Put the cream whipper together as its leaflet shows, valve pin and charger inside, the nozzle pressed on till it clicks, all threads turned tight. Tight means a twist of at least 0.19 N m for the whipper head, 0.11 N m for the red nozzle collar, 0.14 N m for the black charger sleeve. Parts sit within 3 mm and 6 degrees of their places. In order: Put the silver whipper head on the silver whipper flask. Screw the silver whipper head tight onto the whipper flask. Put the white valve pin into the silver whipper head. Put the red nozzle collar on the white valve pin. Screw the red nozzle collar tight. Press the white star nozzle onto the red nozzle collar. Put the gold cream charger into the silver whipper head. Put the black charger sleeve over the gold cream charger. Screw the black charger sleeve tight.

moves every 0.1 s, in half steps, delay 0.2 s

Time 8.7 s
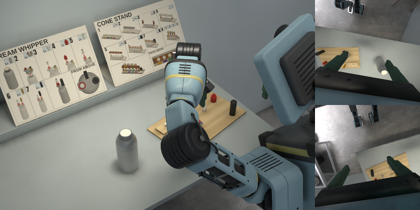C540 R596745549500600500414500449110e661712582 L513735512500600501414500449110e508700437

hold
R500496500e493508505 L500496500
R501482498e480518513 L501482498e509478495
R501468498e473514514 L501466498e514458494
R501454498502500501500e471502508 L501454498502500501500e516448494
R501444498e471494504 L501444498e517444497
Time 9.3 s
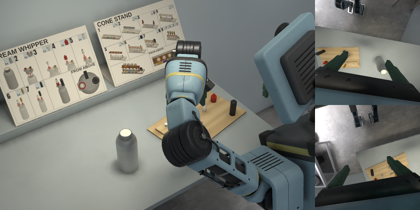C540 R596742549500600500414500449110e659714584 L513732512500600501414500449110e509698437

R500448500e478486500 L501446498e514448498
R500456500e490474497 L500456500e510452498
R500458500e498464495 L499458502e507454499
R500458500e503460495 L500458500e508452497
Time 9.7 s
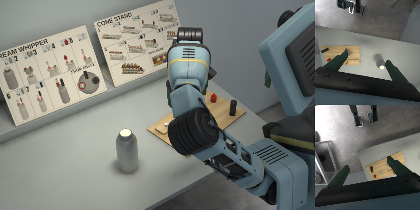C540 R596731549500600501414500449110e654712584 L513721512499600501414500449110e512686436

R500456500e504458493 L501458498e508450497
R500456500e504456493 L500456500e510450498
R500460500e505460494 L499460502e509452500
R499474502e507468495 L499474502e504456500
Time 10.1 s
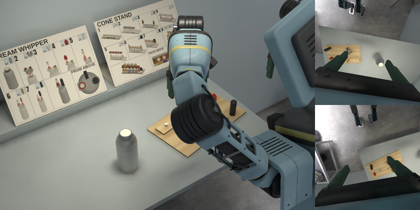C540 R596722549500600501414500449110e654704583 L513711512499600501414500449110e514676436

R498490504498500499500e507480499 L498490504498500499500e501468503
R498500504 L498500504
L499504502
hold
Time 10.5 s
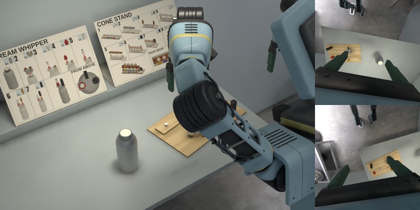C540 R596717549500600500414500449110e655697582 L513707512500600500414500449110e515667436

L501496498
hold
B501501504
B504504513
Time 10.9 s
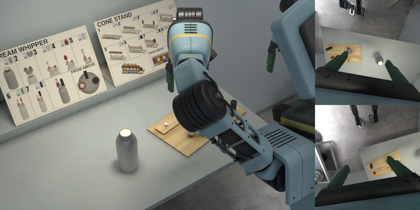C540 R596717549500600500414500449110e655697582 L513707512500600500414500449110e515667436

B508509526
B512514539
B515518550
B518522561
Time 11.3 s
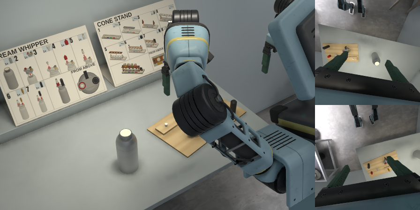C540 R586717547500600500418500443110e642697584 L506707505499600500418500443110e513667429

B520524568
B522526573
B522527576
R498500499 B522528577
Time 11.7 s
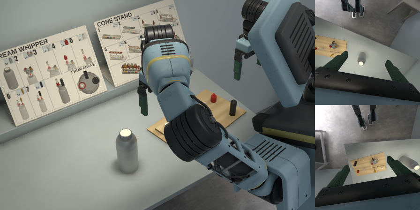C540 R558717538500600500430500428110e606697586 L487707481499600500431500428110e509667408

B521527574
B521525570
B519522563
B516519554
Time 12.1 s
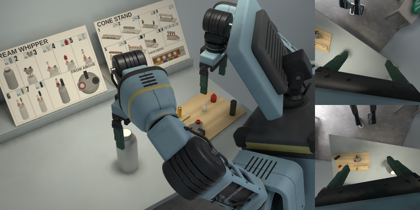C540 R531717523501600500446501416110e574697581 L473707453500600500446500416110e509667389

B513516545
B509511532
B506506519
hold
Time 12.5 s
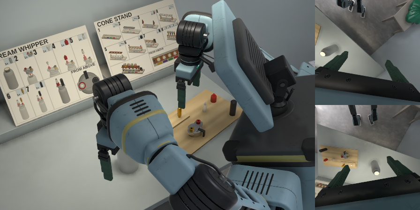C540 R513717508501600500459501409110e544697571 L467707430500600500460500409110e513667371

hold
hold
hold
hold
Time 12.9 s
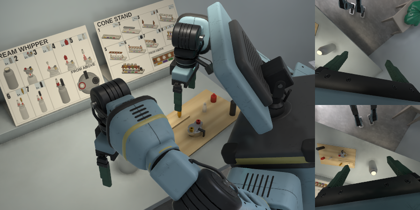C540 R511717507500600500461500408110e539697568 L467707428499600500461500408110e514667368

hold
hold
hold
hold
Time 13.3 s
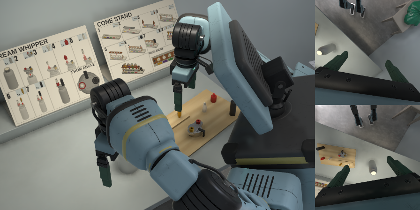C540 R511717507500600500461500408110e539697568 L467707428499600500461500408110e514667368

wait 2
L497500496502498501500
L493498488506492501500
L487496476511484501500
L482496464514476503500
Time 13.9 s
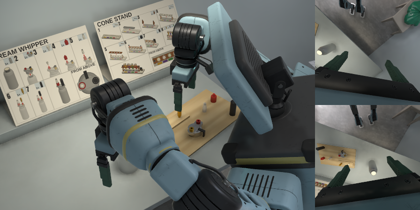C540 R511717507500600500461500408110e539697568 L466707427499600501462500408110e514667367

L475496455521470503500e520522454
L471500446526464502500e522530446
L468504438531458500500e521542439
L464510433535454497500e521556434
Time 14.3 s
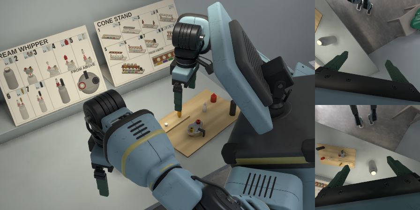C540 R511717507500600500461500408110e539697568 L463706420497599511478510403110e516671360

L462518432538454496500e519566434
L461528434541452493500e516576435
L460536440544452488500e514584440
L459546451545456484500e505592449
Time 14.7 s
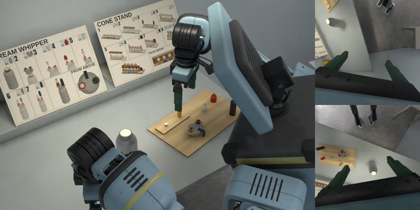C540 R511717507500600500461500408110e539697568 L454709404490592538514539409110e521687343

L457554466546458483500e499600457
L458558482546462478500
L458562500545466475500
L458562517542472474500
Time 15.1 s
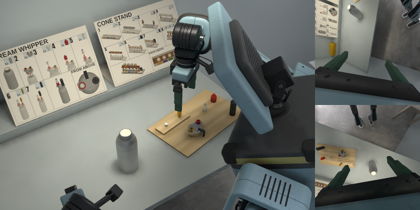C540 R511717507500600500461500408110e539697568 L446718395484578560543560433110e522702335

L459560534537478474500e470588501
L462554546535482473500e464586509
L466546557533486474500e462578519
L472540562527490476500e464564523
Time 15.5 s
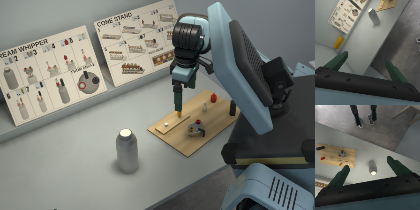C540 R511717507500600500461500408110e539697568 L436732399483557581569565469110e514727334

L477534565524494478500e465552525
L482524560518496482500e467542526
L485516553514498485500e473532524
L490514544511498487500e480524519
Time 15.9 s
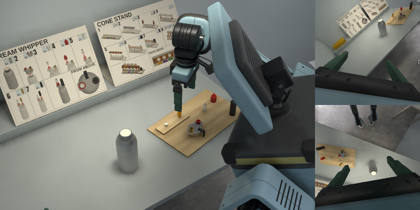C540 R511717507500600500461500408110e539697568 L431740410486544589580558484110e509737338

L494510530508500493500e485512513
L498506517504500495500e492508507
L499500506
hold
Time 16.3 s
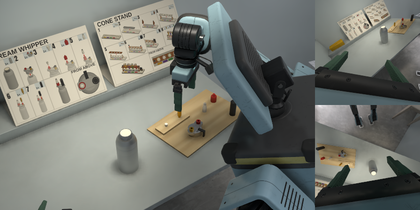C540 R511717507500600500461500408110e539697568 L428743420489537592586551490110e504743342

hold
hold
R502512510500502500500e513496515 L506502516501502498500
R505526522500504500500e527492531 L513506537500502496500
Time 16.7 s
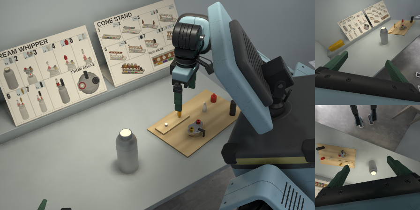C540 R511717507500600500461500408110e539697568 L428743421489537592586550490110e503743342

R508544539500506500500e545490549 L519512565500504491500
R511562554500508500500e561488558 L526516588502506487500
R514576567500510500500e570494565 L532520607503508484500
R515586574499510502500e562524568 L537518620503508484500
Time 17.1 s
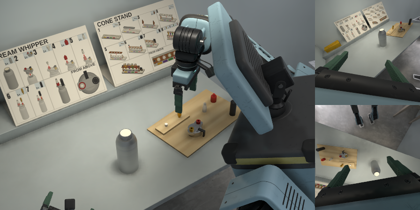C540 R512725513500600501458501409110e544696574 L431745431493537593588546489110e501745344

R516590577499512502500e556548567 L537522625502508483500
R515592579500512500500e554558562 L535522624502508483500
R515592579501512498500e553560555 L537524625502508481500
R516588577500512500500e558556550 L539520621504508482500
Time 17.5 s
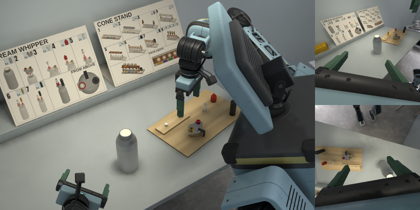C540 R516743528500600500451500413110e557700588 L439750457503536593592534484110e493752355

R517592579500512500500 L538520623504508482500
R517594579500512500500 L536524622502506483500
R515592579500512500500 L538520623502506483500
R516590577500512500500 L536520622502508481500
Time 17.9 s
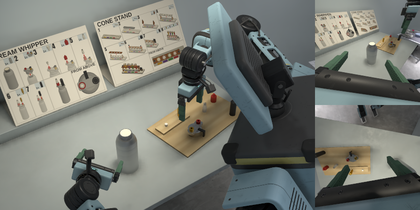C540 R520763545501600500443500418110e570713599 L446755483513532594595522479110e485759371

R516590577500512500500 L536522622502508481500e480516599
R516588577501512503500 L535520619503508484500e487512600
R515582570501510503500 L534520612503506486500e493512597
R511570559500508500500 L530518599503506486500e499512589
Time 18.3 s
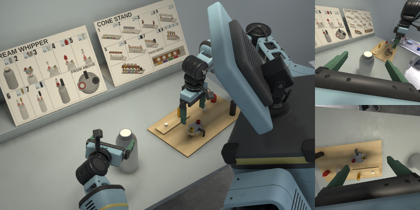C540 R524783561501600500436500423110e584724605 L454760510523528593596509473110e479764392

R508550542500508500500 L521512570501504489500
R507534528 L511506546501502494500
R503516512 L506504521
R500504504
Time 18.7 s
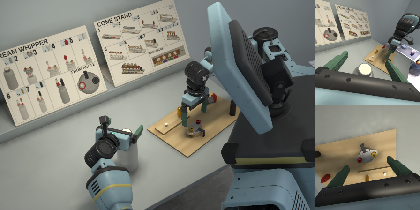C540 R526796573500600499431500427110e593730607 L460763529529525592595501469110e479766410

L500500500
hold
hold
hold
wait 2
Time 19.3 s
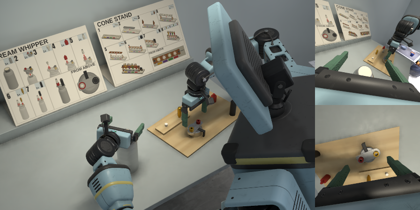C540 R527798574500600500431500427110e595731607 L460763531529524592595501469110e479766413

hold
R501506498 L499512493
R501512494500498500500 L498528486501500498500
R502518492500494500500 L498554486
R503524490500492500497 L498574490
R503530490500494500500 L502594501
R502532492500494500493 L503604508500500500494
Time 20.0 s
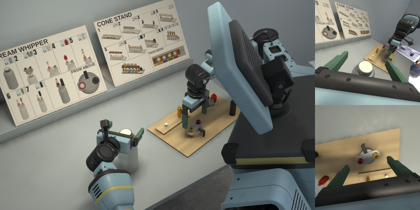C540 R527800573500600500433500426110e594731607 L460769529530524592595500469110e481770412

R502532496 L504600511
R500528500 L503584508500500500496
R500522500 L500562504
R500516500 L499542502
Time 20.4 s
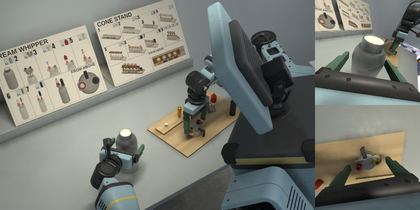C540 R527806571500600500436500423102e593734607 L461790529530524592595500469104e487779415

R500508500 L500520500
R500504500500500500497
R500500500 L500500500
hold
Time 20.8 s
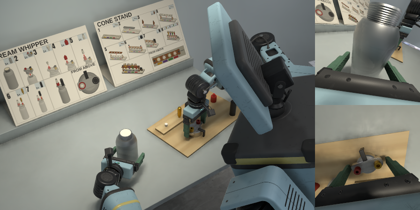C540 R527810571500600500436500423102e592735606 L461800530530524592595500469100e490782417

hold
hold
R500500500500500500460 L500498500500500500460
R500500500500500500460 L500498500500500500460
R500500500500500500460 L500500500500500500460
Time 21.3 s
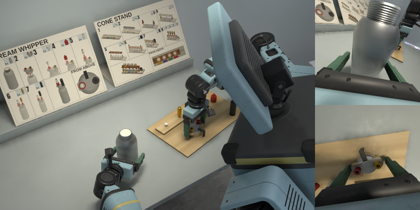C540 R527810571500600500436500423099e592735606 L461800530530524592595500469100e490782417

R500500500500500500490 L500500500500500500460
R500500500500500500490 L500500500500500500490
R500500500500500500490 L500500500500500500490
R500492500 L500500500500500500490
R500476500
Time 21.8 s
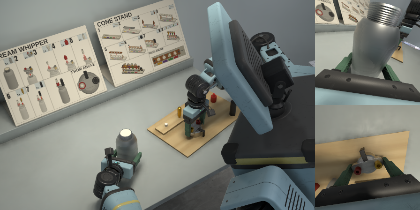C540 R527810571500600500436500423086e592735606 L461800530530524592595500469077e490782417

R490456493502496501500
R471440482501490498500
R448432466501480498500
R428430452500472500500e418472482
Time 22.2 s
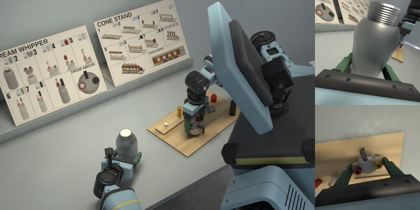C540 R526804570500600500438500422086e592734607 L461800530530524592595500469077e490782417

R418430444500468500500e406468474 Le496494498
R414430443500468500500e401468465
R415432441500466500500e404470460
R414430443501466503500
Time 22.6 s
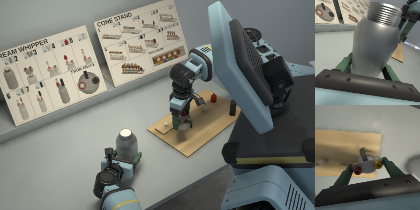C540 R510789560501600500455501411086e576728603 L461800530530524592595500469077e490781417

R416432444501466503500
R414430443499466502500
R413432442500464500500
R413434442502458501500
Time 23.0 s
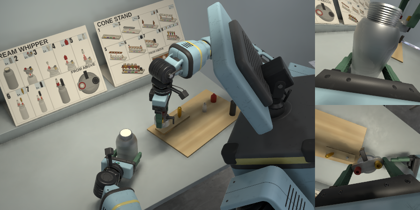C540 R489772547500600500482500402086e552720590 L461800530530524592595500469077e490782417

R411438441502458501500
R409442440499464502500
R413454442499472502500
R417468446501478503500
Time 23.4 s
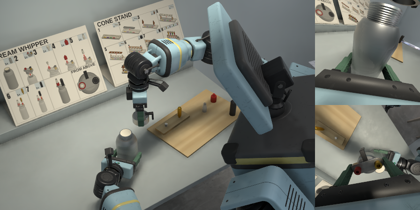C540 R472760536500600500508500400086e539716577 L461800530530524592595500469077e490782417

R438488459502486501500
R464510478502492501500
R483518494
R496512500
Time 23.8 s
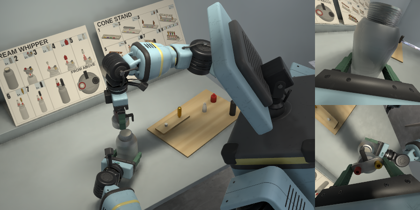C540 R456756525500600501523501403086e526713554 L461800530530524592595500469077e490782417

hold
hold
hold
hold
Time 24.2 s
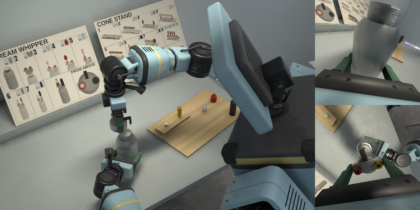C540 R456758525500600501524501403086e526714554 L461800530530524592595500469077e490782417

hold
hold
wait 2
R505506503
R511516505
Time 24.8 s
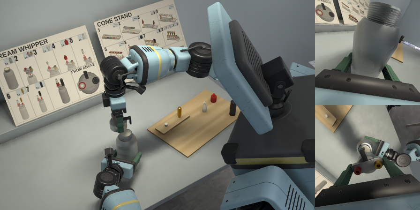C540 R456758525500600501524501403086e526714554 L461800530530524592595500469077e490782417

R514522509
R515522510
R517524511
R516524508
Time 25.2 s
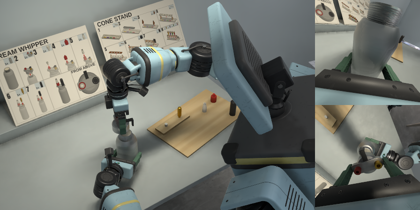C540 R458761526500600501524501403086e527715557 L461800530530524592595500469077e490782417

R511520505
R505518503
R502520501e501504503
R500520500e503506504
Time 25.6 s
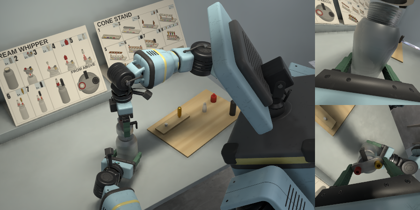C540 R461766528500600501524501403086e529718562 L461800530530524592595500469077e490782417

R500516500e501506503
R500518500500508500500e501508503
R500508500500548500500e502500501
R499502502500592500500
